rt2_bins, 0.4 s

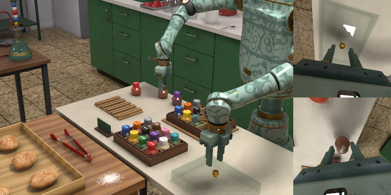R 430 -329 63, -1 0 -100, -67 -75 1, 51. L 524 452 111, 0 -1 -100, -94 -34 0, 43. Base. Camera 1131 1586 916, -28 -87 -41, -95 31 0

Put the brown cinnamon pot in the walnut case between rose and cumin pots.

0 128 128 129 128 128 128 255 128 128 128 128 128 128 156 128 128 128
